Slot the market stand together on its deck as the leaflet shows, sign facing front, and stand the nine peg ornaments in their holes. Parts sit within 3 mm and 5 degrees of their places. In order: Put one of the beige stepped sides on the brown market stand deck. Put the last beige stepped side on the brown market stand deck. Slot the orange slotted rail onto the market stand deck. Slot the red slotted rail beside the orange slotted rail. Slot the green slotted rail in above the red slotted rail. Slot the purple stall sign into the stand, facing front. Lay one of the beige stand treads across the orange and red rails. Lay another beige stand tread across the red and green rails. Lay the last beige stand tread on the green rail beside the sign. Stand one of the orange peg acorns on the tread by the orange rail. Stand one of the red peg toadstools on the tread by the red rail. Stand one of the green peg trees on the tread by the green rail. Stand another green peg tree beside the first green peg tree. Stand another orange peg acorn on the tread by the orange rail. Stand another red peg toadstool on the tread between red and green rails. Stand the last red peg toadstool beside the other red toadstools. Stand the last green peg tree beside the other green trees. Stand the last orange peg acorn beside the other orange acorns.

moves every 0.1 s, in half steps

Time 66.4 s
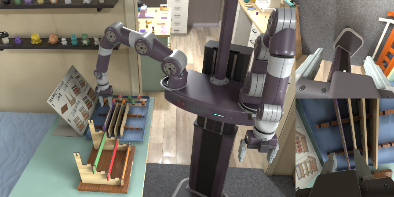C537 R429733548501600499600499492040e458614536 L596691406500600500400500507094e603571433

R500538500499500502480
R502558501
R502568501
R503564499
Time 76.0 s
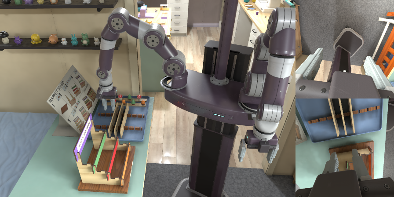C537 R442714516500600498600499491033e467591514 L596691406500600500400500507094e603571433

R537554584503500499504
R536554586
R537554584
R535552577
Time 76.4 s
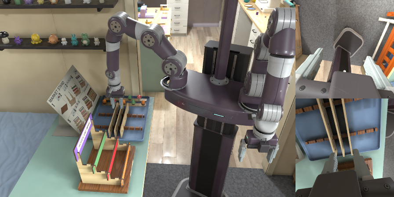C537 R450725534501600498600499491037e465600529 L596691406500600500400500507094e603571433

R531546570502500501503
R523534550
R514520532
R508510515
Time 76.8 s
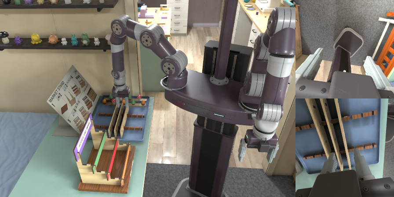C537 R455732546501600499600499491040e467607540 L596691407500600500400500507094e603571433

hold
hold
hold
R502518501499500502490
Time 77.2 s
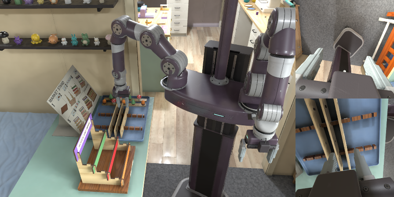C537 R455733546501600499600499491040e467607540 L596691406500600500400500507094e603571433

R502538501499500502480
R500556500
R501566498
R503562499
